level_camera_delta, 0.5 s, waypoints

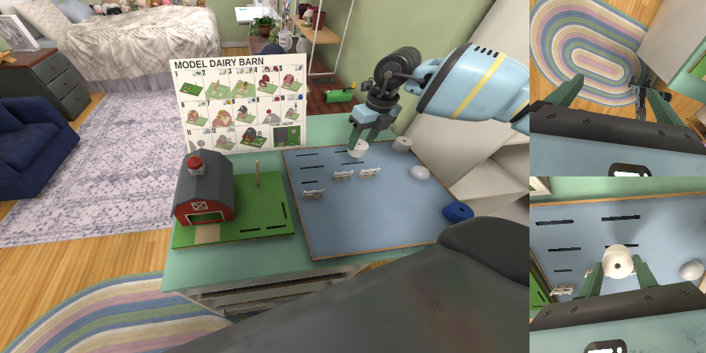R 285 371 441, 1 100 1, 95 -1 30, 50. L -464 270 65, 0 100 0, 95 0 31, 110. Base. Head -18 50. Camera 475, 0 77 64, 100 0 0

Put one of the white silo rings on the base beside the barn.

R323451443500500500491 L500500500 B500500500
